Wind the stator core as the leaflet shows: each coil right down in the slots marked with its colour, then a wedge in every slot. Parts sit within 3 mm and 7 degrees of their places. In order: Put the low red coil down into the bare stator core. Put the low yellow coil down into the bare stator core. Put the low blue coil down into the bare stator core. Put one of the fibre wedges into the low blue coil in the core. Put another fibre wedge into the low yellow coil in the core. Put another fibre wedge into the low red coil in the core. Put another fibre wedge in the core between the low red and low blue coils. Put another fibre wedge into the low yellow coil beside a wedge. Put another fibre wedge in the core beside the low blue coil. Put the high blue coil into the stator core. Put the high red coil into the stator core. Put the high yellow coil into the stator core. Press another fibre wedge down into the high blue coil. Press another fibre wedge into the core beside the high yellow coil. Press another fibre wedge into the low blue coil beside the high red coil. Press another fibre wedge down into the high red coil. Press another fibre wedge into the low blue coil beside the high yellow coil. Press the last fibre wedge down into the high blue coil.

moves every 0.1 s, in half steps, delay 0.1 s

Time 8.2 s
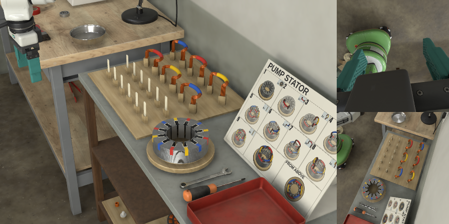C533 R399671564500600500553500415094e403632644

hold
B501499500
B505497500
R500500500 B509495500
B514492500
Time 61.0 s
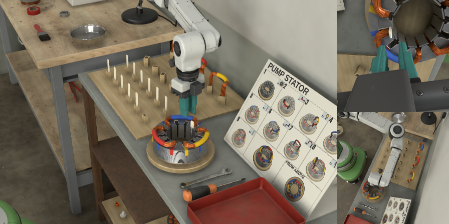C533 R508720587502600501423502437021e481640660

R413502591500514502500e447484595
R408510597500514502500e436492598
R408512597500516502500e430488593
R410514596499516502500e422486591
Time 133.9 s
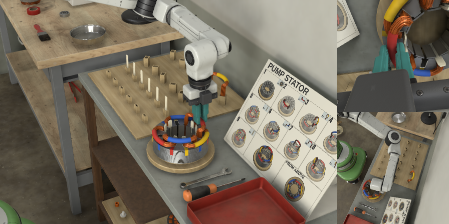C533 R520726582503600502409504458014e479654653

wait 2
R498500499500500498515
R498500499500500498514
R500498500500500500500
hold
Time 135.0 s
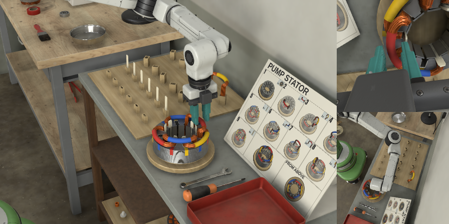C533 R519725582504600502409504458028e479653653

R523466570
R536478604
R545492623499500502500e472484569
R546500631
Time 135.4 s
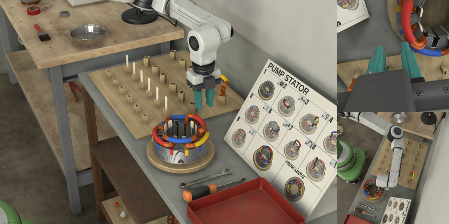C533 R524718595504600502409504458028e477650663

R547502633500498502500
R545504631500498502500
R547504633499500502500
R545504633499500502500e481488531
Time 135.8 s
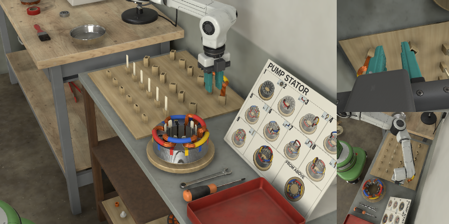C533 R534719622502600501410502457028e470648675

R544504629
R539502610
R528502582500498502500
R518500547
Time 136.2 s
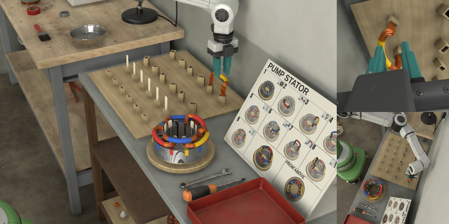C533 R543720649501600500410500457028e467647679

R507500519502500500500
R501498504
hold
hold
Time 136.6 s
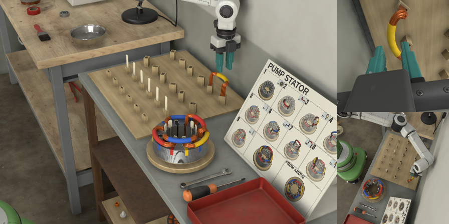C533 R545720655500600500410500457028e467647679

R500518500
R502536500
R502546500
R500542500
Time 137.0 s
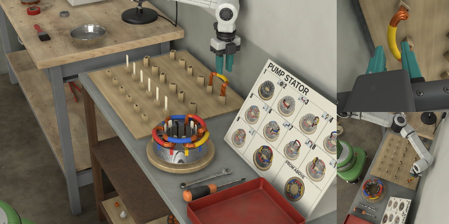C533 R545724655500600500410500457028e467649678

R500526500
R500510498
hold
hold
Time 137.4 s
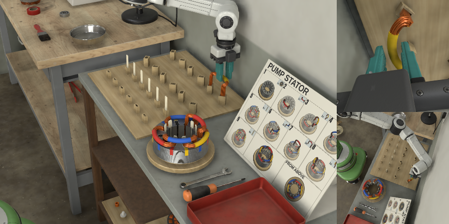C533 R545730655500600500410500457028e468652676

R498500500500500500472
hold
hold
R500498500
hold
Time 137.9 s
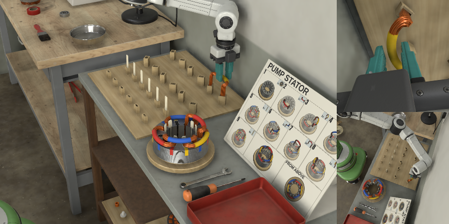C533 R545730655500600500410500457028e467652676

hold
hold
hold
R500488500
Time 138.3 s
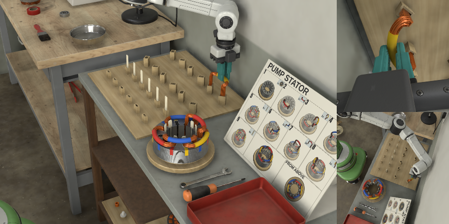C533 R545730655500600500410500457014e467652676

R500468500
R500436498e500464518
R499406496e501450522
R488398484498498500500e498450525
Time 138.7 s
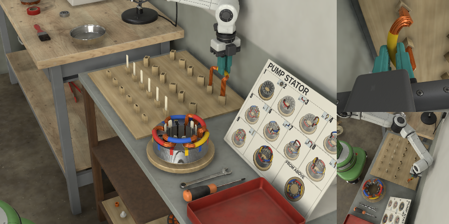C533 R545721655500600501410501457014e467648678

R470410462498496500500e490458527
R449434436500486500500e486470526
R435458419500468500500
R429478410500446500500
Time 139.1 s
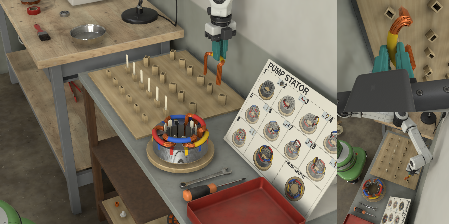C533 R538704646501600501413501450014e465639684

R429490410500428500500e492528500
R431496410500416500500e500532490
R431498414500410500500e504530484
R433500413500410500500e509528479
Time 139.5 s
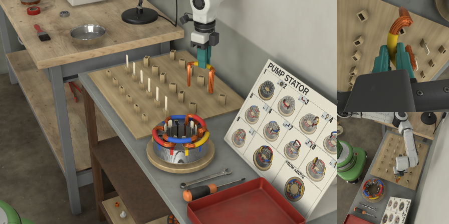C533 R523702627502600502451502413014e463643685

R431500414500408502500e514532472
R432500414500406502500e516534465
R429500412500406500500e517538459
R431500412500406500500e519540452
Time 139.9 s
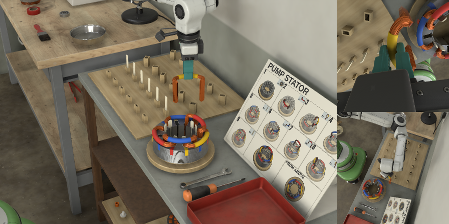C533 R509702609500600503516503401014e466650679

R429500412500410502500
R429500412500416502500e520540439
R438500423500430500500e523514449
R453500442500450500500e524490465
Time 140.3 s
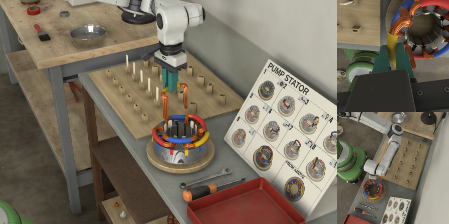C533 R494703591498600503571503429014e470658668

R471498464500472500500e518484481
R488498484e509490494
hold
hold
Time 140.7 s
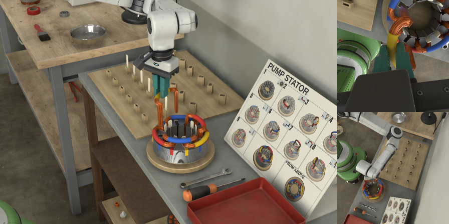C533 R489703584498600503582503443014e474656663

R500498500
R500500500
R500516500498500500500e499494506
R502532500e500488510
R502542501498500500500e496498509
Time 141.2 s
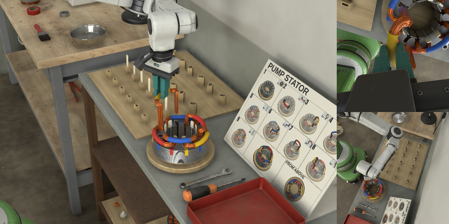C533 R489704584497600502582503443014e474656663

R500544500e492514502
R498542500e490520500
R500540500e492518500
R500546500
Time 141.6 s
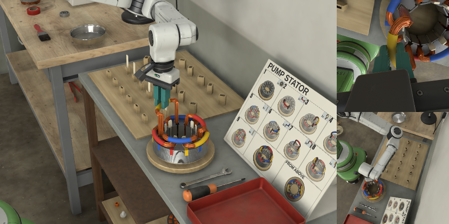C533 R489714584497600502582503443014e473658664

R500552500
R500544500
R500528500
R498512500
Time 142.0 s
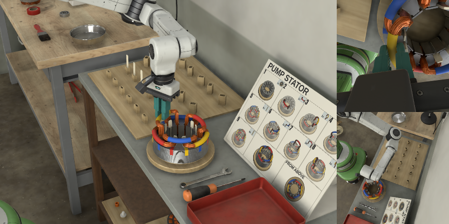C533 R490724584497600502582503443014e471663663

R500504500
hold
hold
hold
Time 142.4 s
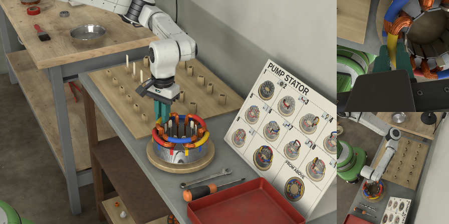C533 R489726584497600501582503443014e470664663

R500498500500500500515
R500498500500500500507
hold
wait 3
R499490502
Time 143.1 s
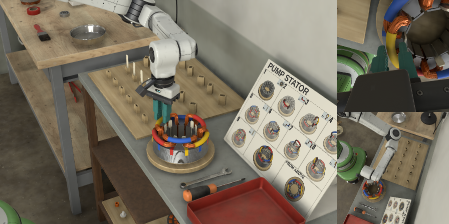C533 R490726584497600501582503443021e470664663

R499474506
R501466520500506500500e501476520
R501474537500518500500e494472534
R504486549500542500500e490470544
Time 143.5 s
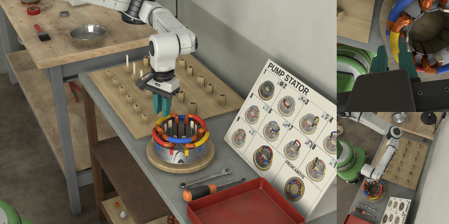C533 R490721587497600501580503440021e470661665

R503496553500568500500e487468547
R505500554500588500500e487462547
R505504554500602500500e486458545
R503506555498608500500e484458543
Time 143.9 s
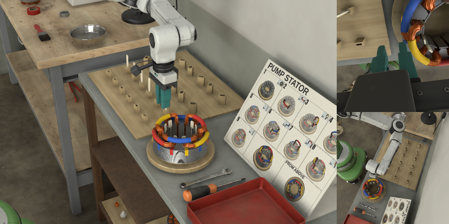C533 R491720599499600502539503408021e468654675

R503506555498608500500e480460544
R505506554498608500500e481458540
R505506552498610500500e478462538
R503508553500606500500e478464536
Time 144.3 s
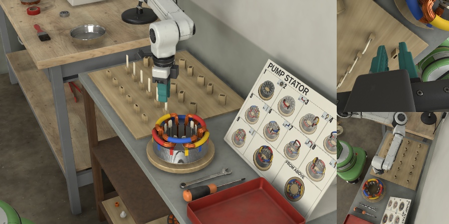C533 R491721610500600501463501407021e464645684

R503508553500598500500e479464532
R502506551498580500500
R504506549498556500500
R502506534500532502500
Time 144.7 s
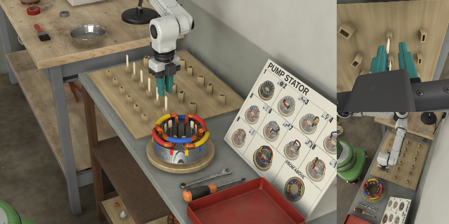C533 R492723621501600500414501448021e459638691

R502502516
hold
hold
hold
R500514498
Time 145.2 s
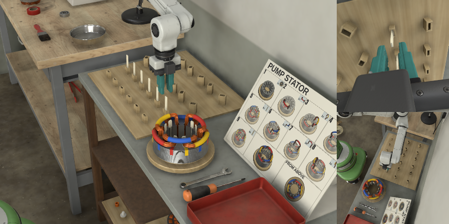C533 R492724624500600500410500456021e457637693

R500526498
R498534500
R498530500
R500520500
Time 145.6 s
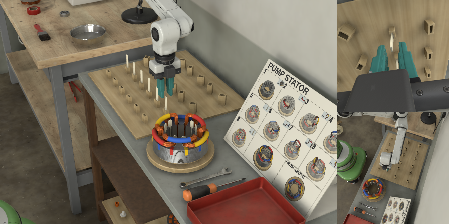C533 R492728624500600500410500456021e457640692

hold
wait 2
R498498500500500500479
hold
hold
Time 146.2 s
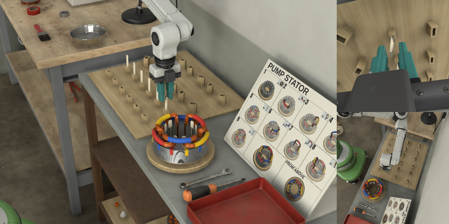C533 R492731624500600500410500456021e456642692

hold
hold
hold
hold
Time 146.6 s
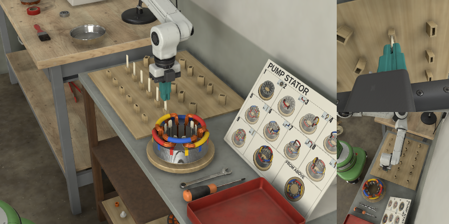C533 R492731624500600500410500456002e456642692

hold
R500488500
R500466500e501476506
R500438498e500460510
R501412496e502444510
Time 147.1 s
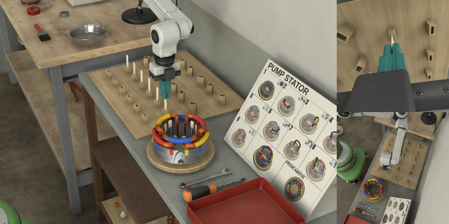C533 R492728624500600500410500456002e456640693

R501406477498498500500e512444499
R501418444500494500500
R502440409500490500500
R504460382500486500500
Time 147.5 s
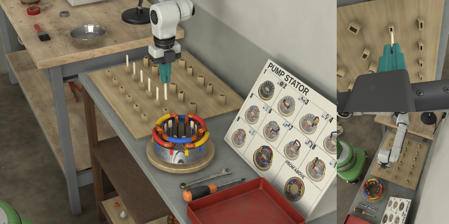C533 R492710619500600500411500455002e460630692

R504478367500484500500e582504399
R503490361500482500500e581506383
R504496363500482500500e569512380
R504500367500482500500e557514381
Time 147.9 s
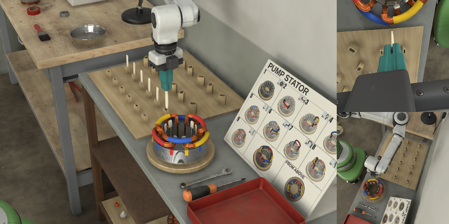C533 R493704592500600500417500445002e476630671

R503502386500486500500e542510395
R502500415500490498500
R501500452498494499500
R500500482
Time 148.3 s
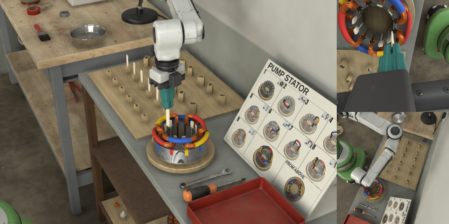C533 R494704569500600501423501436002e486632649

R501500496
hold
hold
R500512502
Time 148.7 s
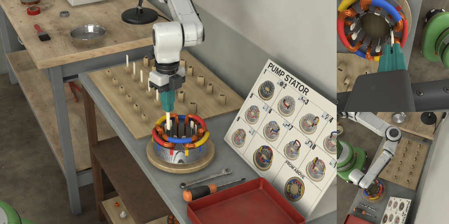C533 R494704566500600500424500436002e486633647

R500526502499500502500
R498536500
R498536499
R498530499
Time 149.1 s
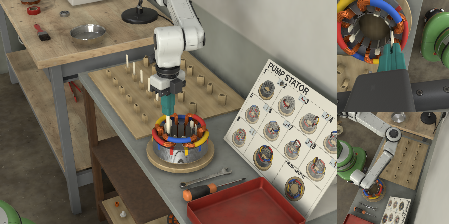C533 R494709566499600499424499435002e486636647

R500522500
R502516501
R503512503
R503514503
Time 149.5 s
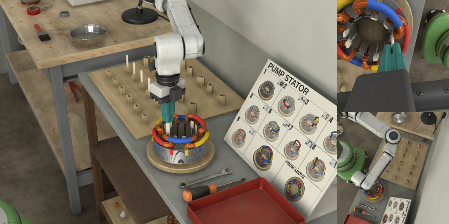C533 R494714566499600499424499436002e485639647

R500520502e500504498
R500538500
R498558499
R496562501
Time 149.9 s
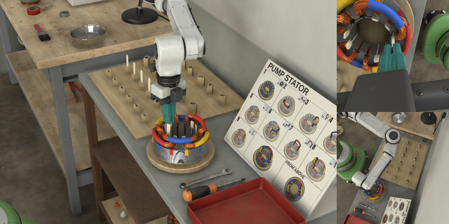C533 R494716566499600499424499436002e485639647

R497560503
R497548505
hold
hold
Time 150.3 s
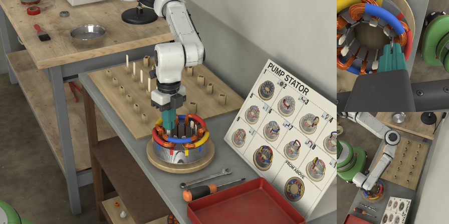C533 R495720566499600498424498435003e485643646

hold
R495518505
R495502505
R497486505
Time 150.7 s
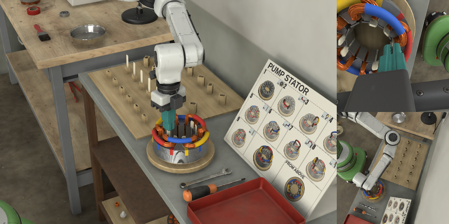C533 R494721566500600498424499436002e485643646

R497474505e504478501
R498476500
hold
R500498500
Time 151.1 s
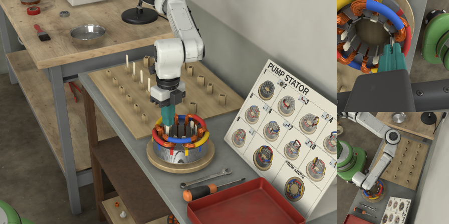C533 R494717566499600499424499436002e485640647

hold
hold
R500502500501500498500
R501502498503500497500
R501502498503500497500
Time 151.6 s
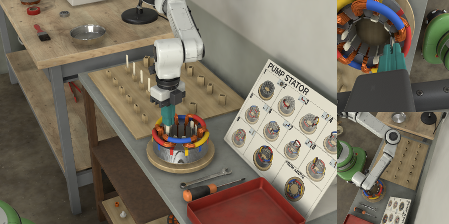C533 R494717566500600500424500435002e485640647

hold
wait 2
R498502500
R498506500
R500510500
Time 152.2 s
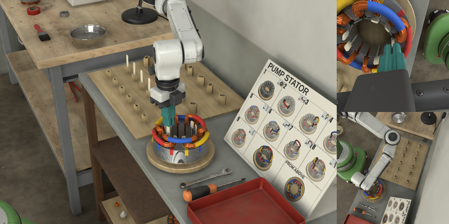C533 R494717566501600501424501435002e486640645

R500512500
R500512500
R500512500
R500512498
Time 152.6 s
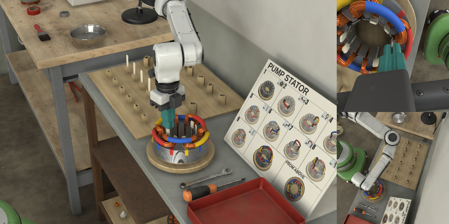C533 R494720566501600501424501435002e485641645

R498512500
R498496500
hold
hold
